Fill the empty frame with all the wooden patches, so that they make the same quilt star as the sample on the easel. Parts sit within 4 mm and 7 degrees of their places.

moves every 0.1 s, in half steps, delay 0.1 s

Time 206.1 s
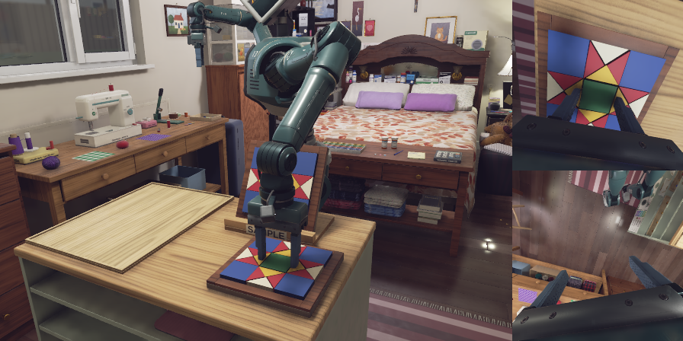C518 R439524685501600500505500400110e500480726 L507609430500600500411500546062e542505475

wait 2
L500480500e515496507
L500458500500500500528
L500434500
L502420500
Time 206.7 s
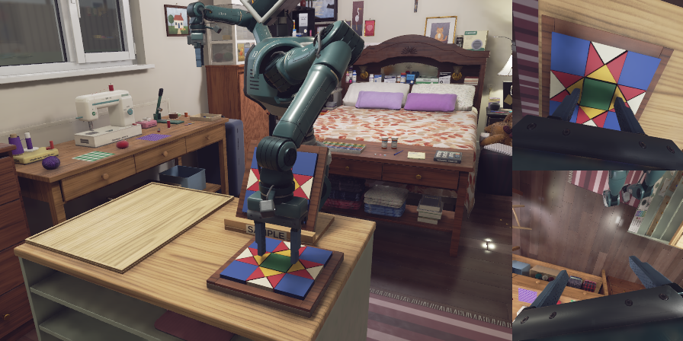C518 R439524684501600500505500400110e500481726 L507605430500600500411500546067e545504477

L502406500
L500400500
L500410500
L500430500
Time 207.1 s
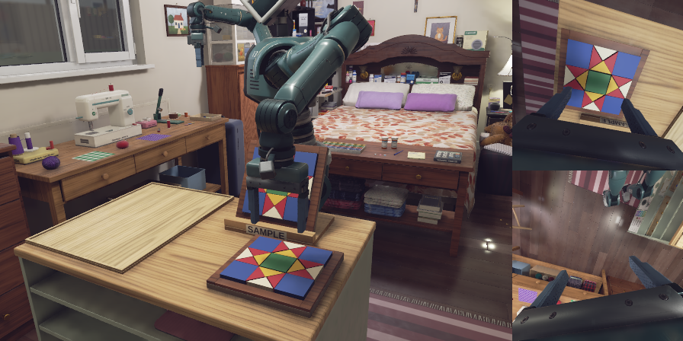C518 R439524684501600500505500400110e500480726 L507586430500600499411500546090e549495481

L500452500
L500468500e509496508
L500482500
hold
